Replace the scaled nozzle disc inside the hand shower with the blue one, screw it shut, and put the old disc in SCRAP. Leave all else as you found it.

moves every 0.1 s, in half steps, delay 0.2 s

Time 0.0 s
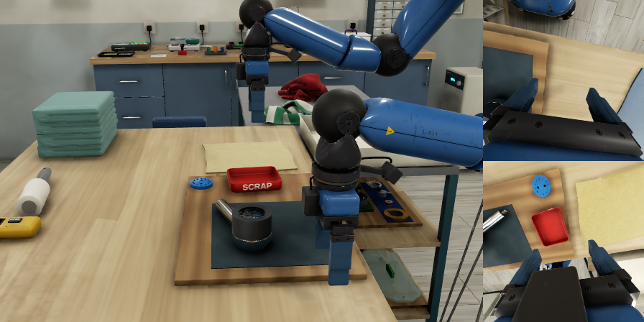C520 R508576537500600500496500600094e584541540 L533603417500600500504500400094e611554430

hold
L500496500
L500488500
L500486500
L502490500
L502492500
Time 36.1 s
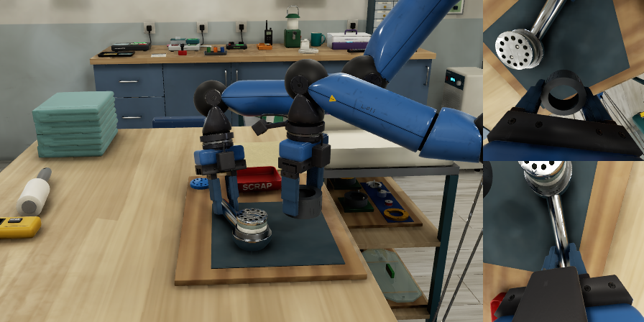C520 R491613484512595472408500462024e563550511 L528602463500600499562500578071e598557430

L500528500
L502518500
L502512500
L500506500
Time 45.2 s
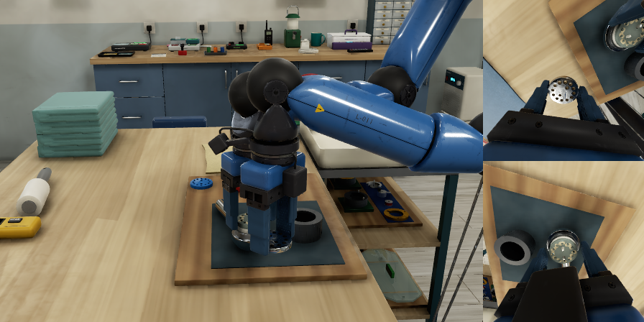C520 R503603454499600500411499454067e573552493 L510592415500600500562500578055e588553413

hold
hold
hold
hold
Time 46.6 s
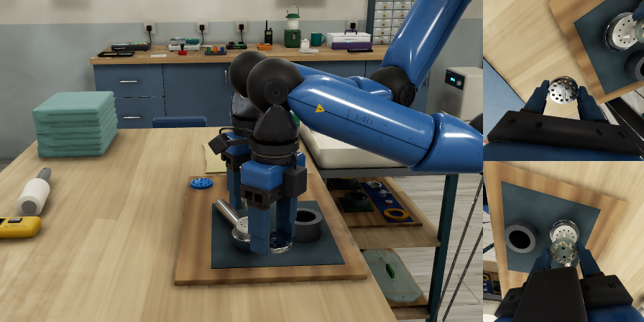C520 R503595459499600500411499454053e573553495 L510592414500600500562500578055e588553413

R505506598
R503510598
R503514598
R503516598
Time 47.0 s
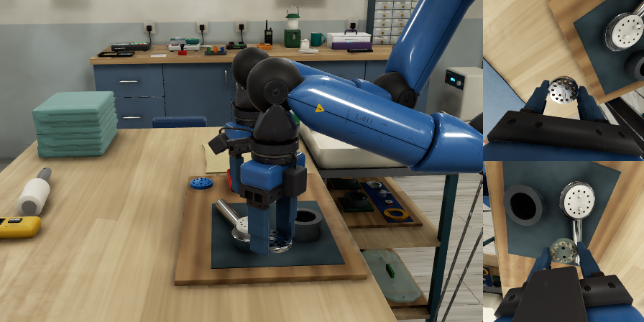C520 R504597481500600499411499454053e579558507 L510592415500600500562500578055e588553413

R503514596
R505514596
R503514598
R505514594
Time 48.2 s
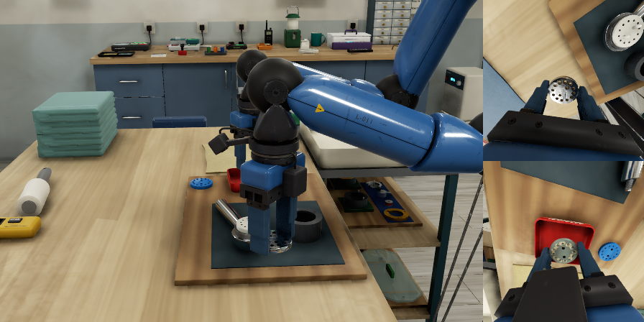C520 R505604527500600500411499454053e584561520 L510592415500600500562500578055e588553413

R504510498
R506520496
R506526498
R504528500
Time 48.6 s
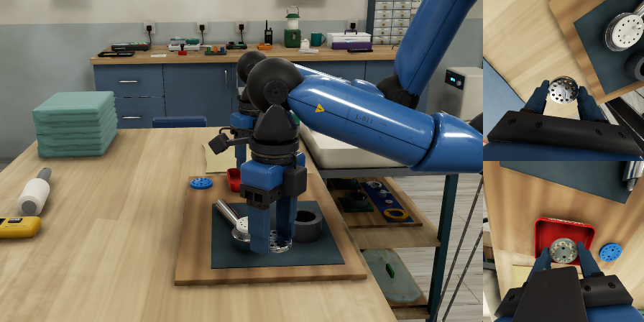C520 R506606527500600500411500454053e585561520 L510592415500600500562500578055e588553413

R502526500
R502522500
R500516500
R500512500
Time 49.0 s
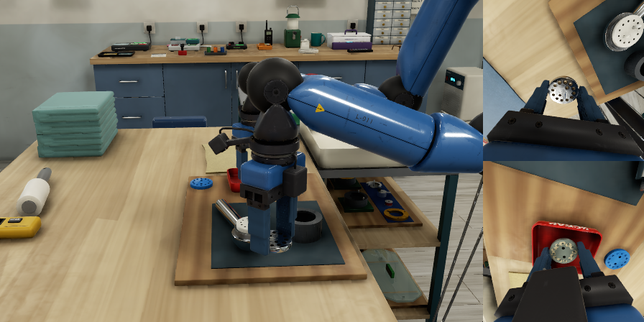C520 R507612527500600500411500454053e586562520 L510592415500600500562500578055e588553413

hold
hold
hold
R500500500500500498511
hold
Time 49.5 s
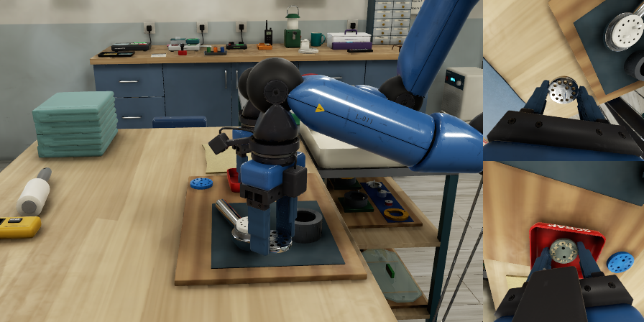C520 R506614527500600500411500454053e586562520 L510592415500600500562500578055e588553413

hold
hold
R500498500
R500490500
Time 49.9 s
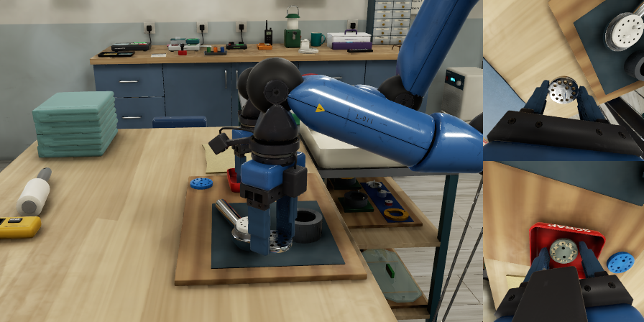C520 R506614526500600500411500454064e586562520 L510592415500600500562500578055e588553413

R500482500
R500474500
R500468500
R492468499500498500500
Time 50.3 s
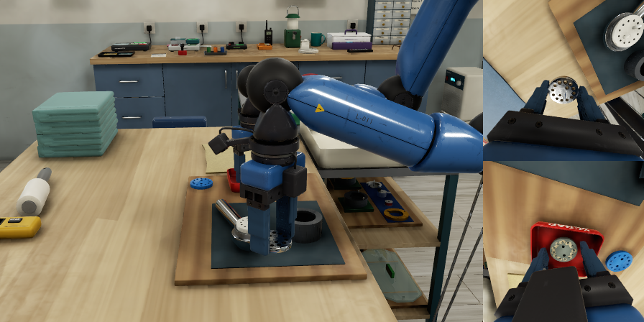C520 R506612527500600500411500454064e585562520 L510592415500600500562500578055e588553413

R478474500500494500503
R454486499500488500500
R432496499500484500506
R412500498500480500500
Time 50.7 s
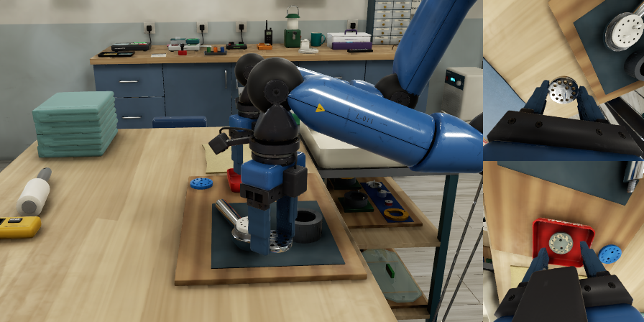C520 R503605526500600500413500451064e579559520 L511592415500600500562500578055e588553413

R404502497500478500505
R417500496500480502500
R440498498500486502500
R458498499500490502500
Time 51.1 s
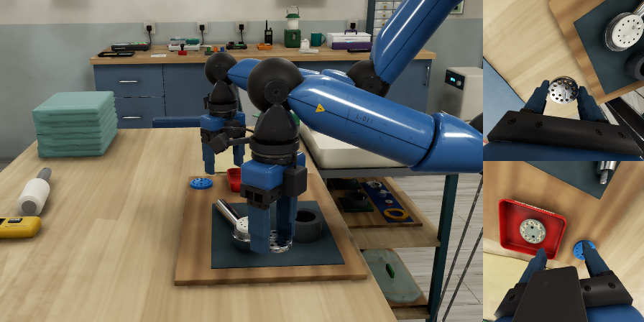C520 R484605526501600500421501439071e561549521 L510592415500600500562500578055e588553413

R468498500500492502500
R484498499
hold
R500500500
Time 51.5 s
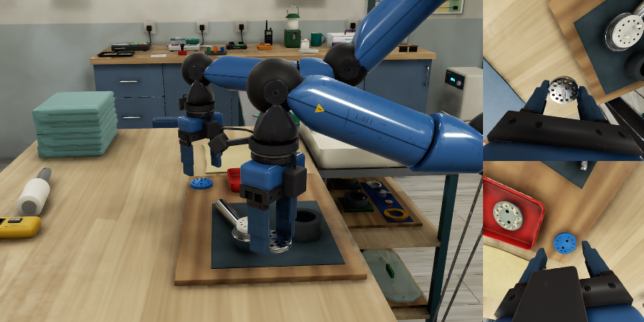C520 R475605526500600500426500433071e554543521 L510592415500600500562500578055e588553413

hold
hold
R500508500
R502518500500500500497
R502524500
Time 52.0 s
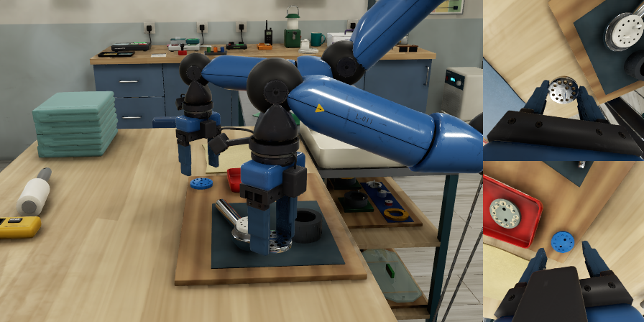C520 R475605526500600500426500433071e554543521 L510592415500600500562500578055e588553413

R500526502
R500526502
R502522500
R502516500
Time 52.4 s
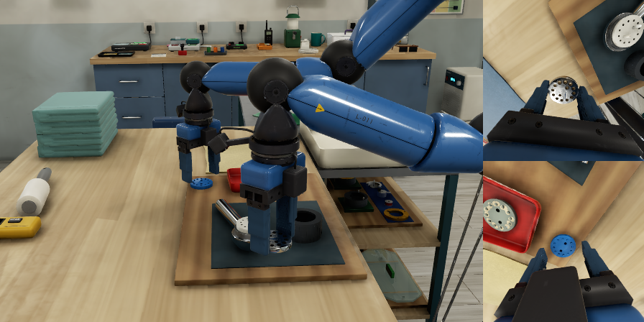C520 R475610526500600500426500433068e554543521 L510592415500600500562500578055e588553413

R502512500
R502506500
R500502500500500500497
hold
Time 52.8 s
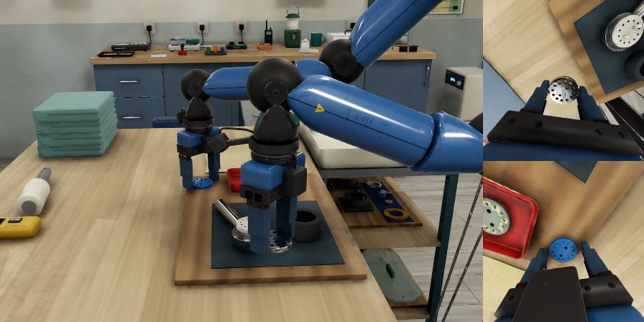C520 R475615526500600500426500433068e554542521 L510592415500600500562500578055e588553413

hold
R502500500500500500473
hold
hold
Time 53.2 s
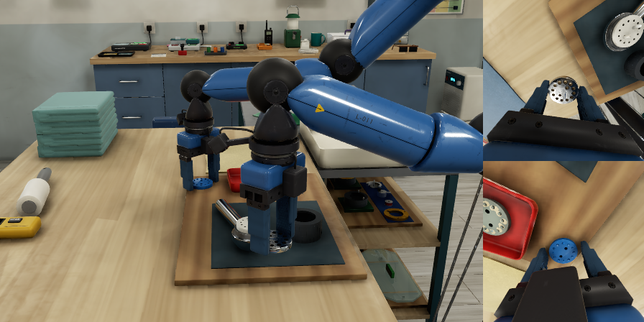C520 R475615526500600500426500433065e553542521 L510592415500600500562500578055e588553413

hold
hold
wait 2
R500478500
R500458498
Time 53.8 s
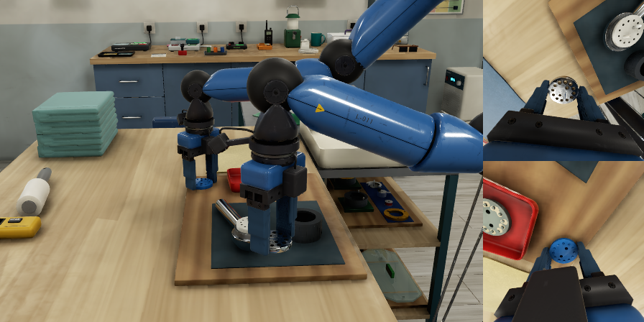C520 R475615526500600500426500433053e553542521 L510592415500600500562500578055e588553413

R507454485500498500500
R514458469500496500500
R522468444500492500500
R530478420500488500500
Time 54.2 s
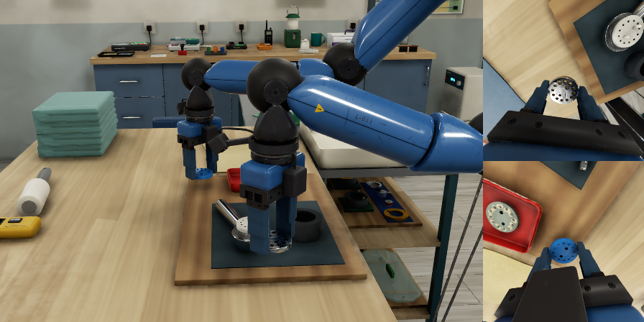C520 R476606522500600500427500432053e556545520 L510592415500600500562500578055e588553413

R536484409500488498500
R536484409500488498500
R536484409500488500500
R536484409500488500500
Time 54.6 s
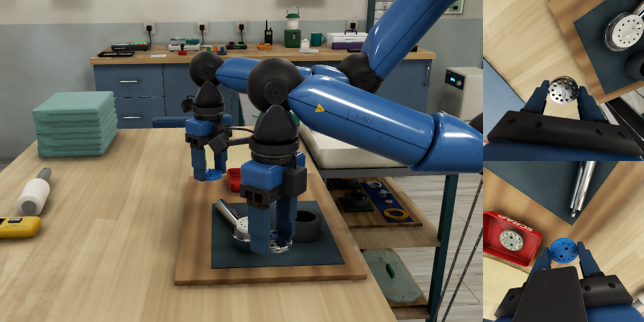C520 R482602506500600500432500426053e561549514 L510592414500600500562500578055e588553413

R536482411500488498500
R536484411498488498500
R536486409498488500500
R536486409500488500500
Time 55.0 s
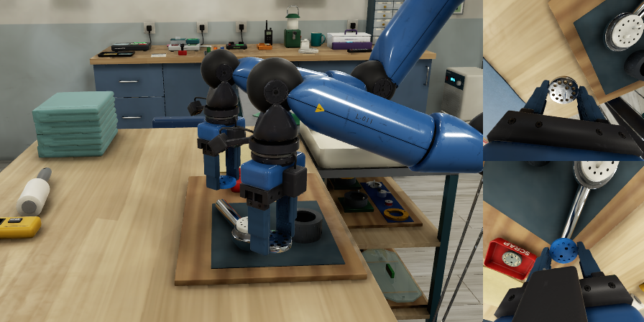C520 R491598484500600500441500420053e567552504 L510592415500600500562500578055e588553413

R536488409500488500500
R534490411498488500500
R529494428498490498500
R522494446500492498500
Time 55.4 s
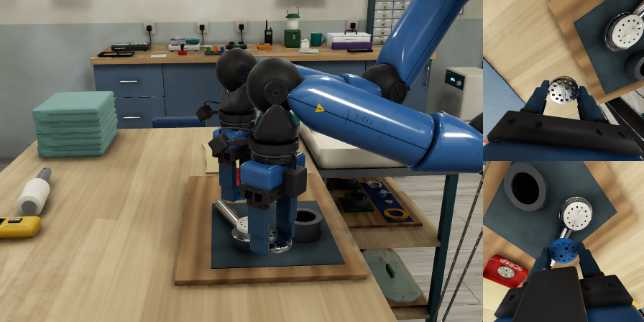C520 R499595464499600500448500414053e571552497 L510592414500600500562500578055e588553413

R515496463
R510496473500498500500
R505498486498498500500
hold
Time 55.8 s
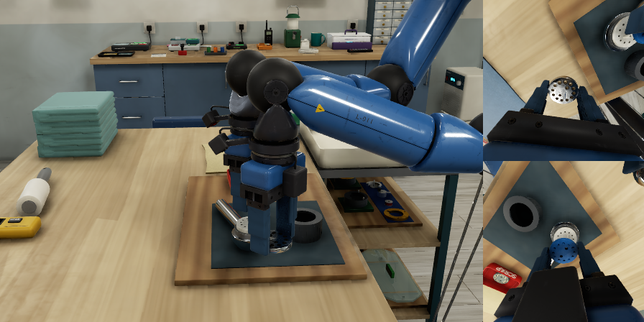C520 R503595455500600501451501413053e571551493 L510592414500600500562500578055e588553413

hold
hold
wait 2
R502500500
hold
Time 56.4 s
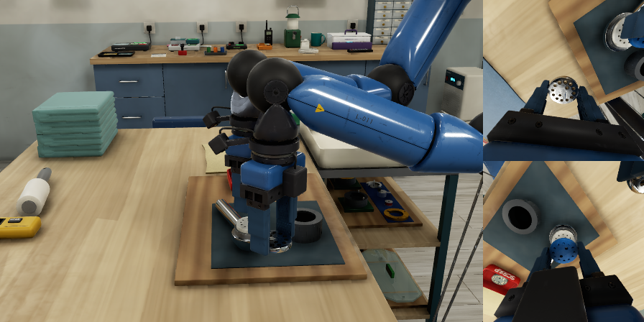C520 R503595454500600500452500412053e571551492 L510592414500600500562500578055e588553413

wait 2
R500500500
R500504500
R500508500
R502510500
R502510500
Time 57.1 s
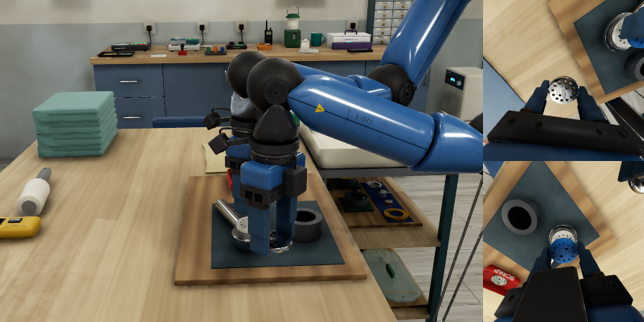C520 R503596454500600500452500412053e571551493 L510592415500600500562500578055e588553413

R500510500
R500508502
R500508502
R500510500
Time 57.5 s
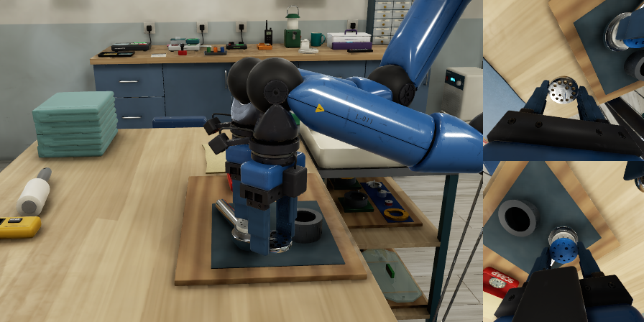C520 R503598454500600500452500412053e572552493 L510592415500600500562500578055e588553413

R500510500
R502508500
R502508500
R500510500
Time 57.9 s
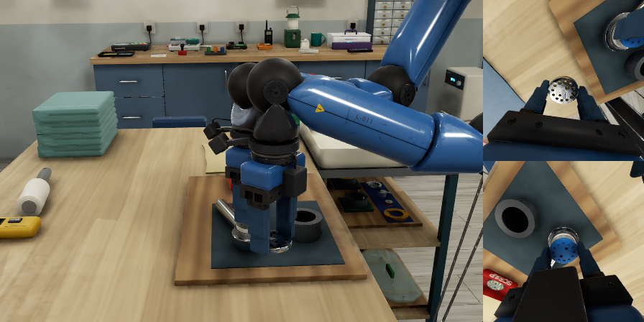C520 R503600454500600500452500412053e572552493 L510592415500600500562500578055e588553413

R500510500
R500508500
R500508500
R500506500
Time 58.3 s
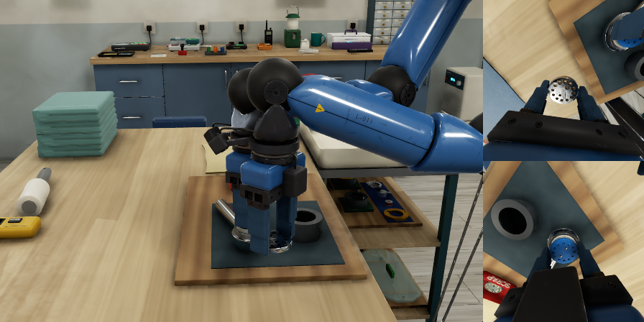C520 R503602454500600500452500412053e572552493 L510592415500600500562500578055e588553413

hold
R502500500
hold
hold
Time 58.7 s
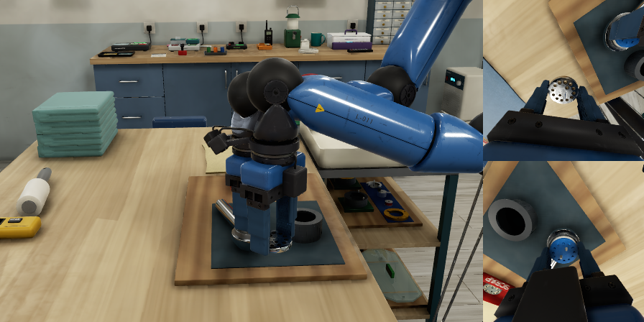C520 R503603454500600500452500412053e572552493 L510592415500600500562500578055e588553413

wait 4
R502502500500500500513
hold
hold
R500500500
R500494500
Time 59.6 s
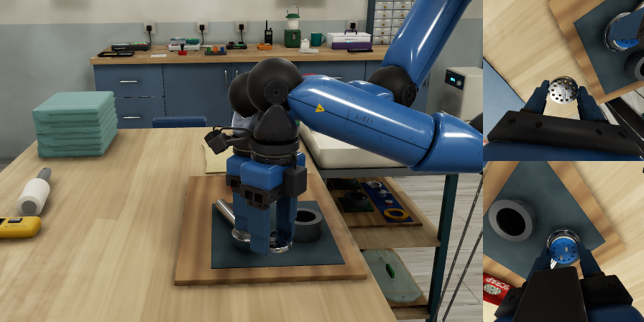C520 R503604454500600500452500412066e573552493 L510592415500600500562500578055e588553413

R500488500
R500482500
R500478500
R500476502
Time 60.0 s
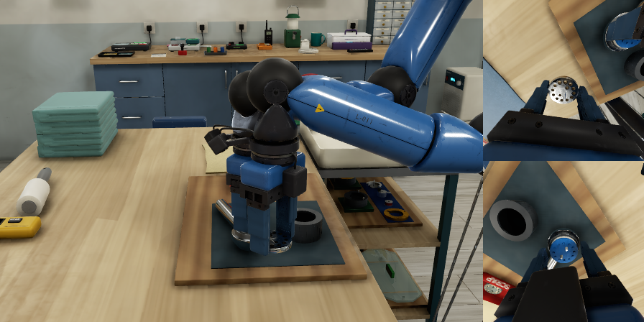C520 R503602454500600500452500412066e572552493 L510592414500600500562500578055e588553413

R498476506500502500500
R493480517500508498497 L499500510
R490490529497516492500 L496500526
R485498541493524490500 L491502545
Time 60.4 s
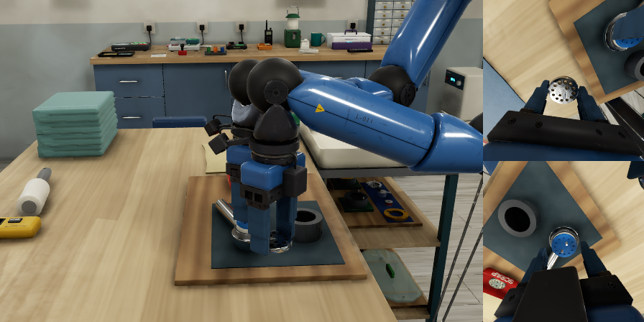C520 R503597455500600500451500413066e571552493 L510592415500600500562500578055e588553413

R480500552491530489500 L488502557
R478502556491532489500 L489502569
R480502554491530491496 L486504581
R480504552489530491494 L484504587
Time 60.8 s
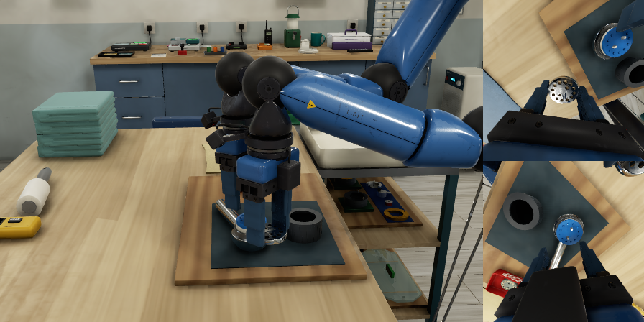C520 R499596464507600494435500424063e567551499 L508593425500600499562500578055e585552418

R478506552489530491500 L486502587
R478510552489530491497 L487502577
R478512552487530493500 L488502561
R481512547490528495500 L491502545
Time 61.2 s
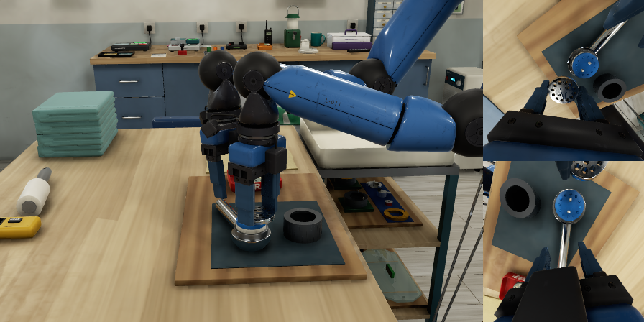C520 R494598476512598484419500441054e564550506 L505594444500600499562500578055e581547426

R486510535492522497500 L494500532
R490508525494514496500 L497500520
R493506517496510498500
R495504510498508498500 L502498500
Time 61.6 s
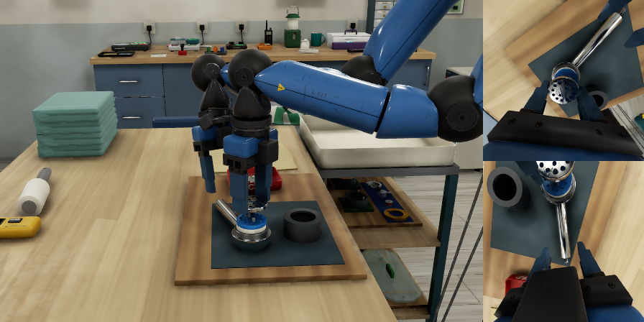C520 R490600485512596474410500456054e563549510 L503594453500600499562500578055e579545429

hold
R500498502
hold
hold
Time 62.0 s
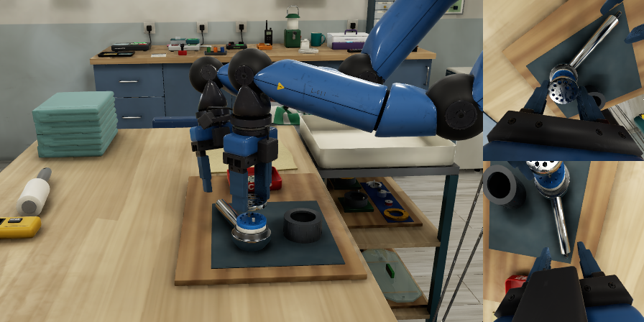C520 R489601487512595472408501462054e562549512 L503594454500600500562500578055e579545430

R500500500
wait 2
L500500500
L500504500
L500508500
L500510500
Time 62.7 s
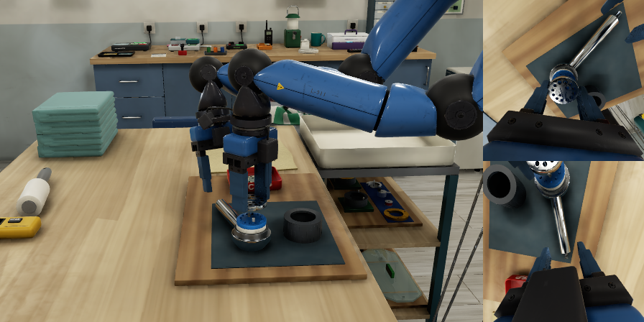C520 R489601487512595472408501462054e562549512 L503594454500600500562500578055e579545430

L500510500
L500510502
L500510502
L502510500
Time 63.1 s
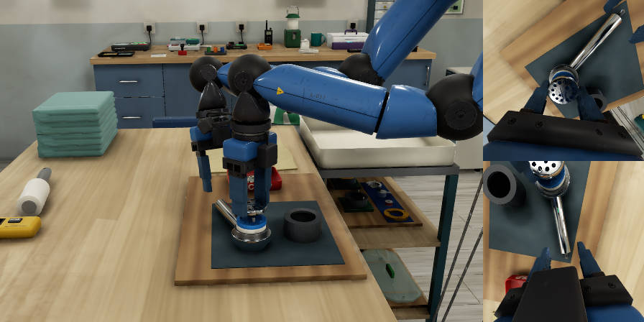C520 R489601487512595472408501462054e562549512 L503597454500600500562500578055e579545430

L502510500
L500512500
L500510500
L500510500
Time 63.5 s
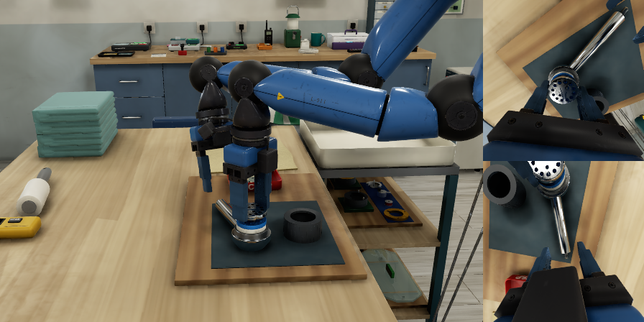C520 R489601487512595472408500462054e562549512 L503600454500600500562500578055e579545430

L500510500
hold
L500500500
hold
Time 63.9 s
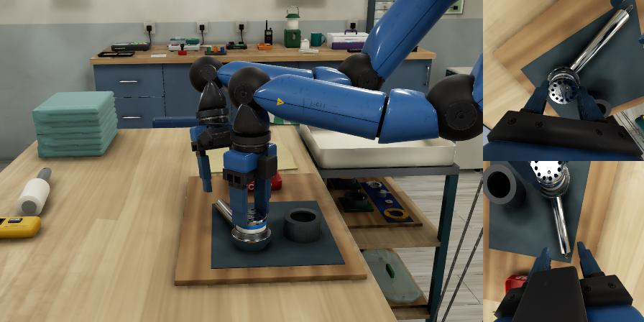C520 R489601487512595472408501462054e562549512 L503601454500600500562500578055e579545430

hold
L502500500500500500513
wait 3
L500498500
L500494500
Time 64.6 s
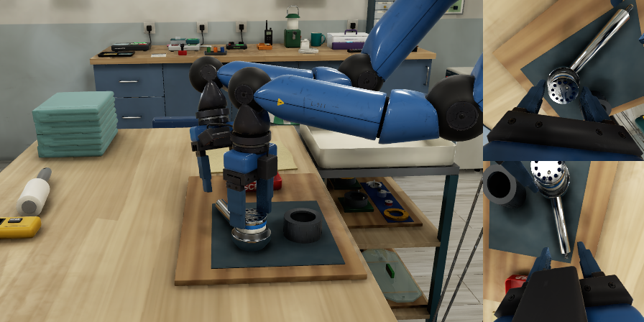C520 R489601487512595472408501462054e562549512 L503602454500600500562500578068e579545430

L500490500
L500486500
L502484500500500500503
L508478501
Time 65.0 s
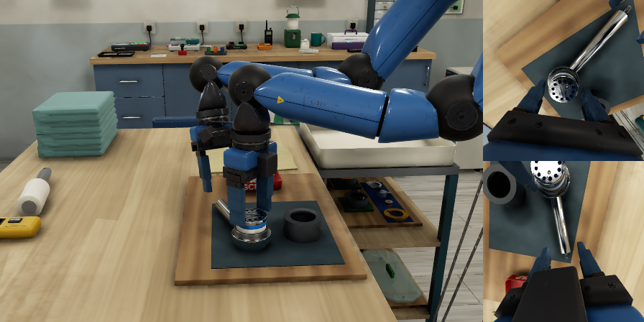C520 R489601487512595472408501462054e562549512 L503600454500600500562500578068e579545430

L519478507500500500509
L537488513
L556498520500500500510
L572502527
